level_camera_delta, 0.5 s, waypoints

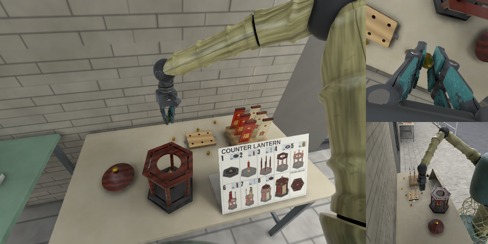R -70 475 586, -1 100 0, -91 0 -41, 14. Base. Head -3 40. Camera 759, 0 65 76, 100 0 0

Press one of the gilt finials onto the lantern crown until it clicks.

R510470420499501500486 B501500499
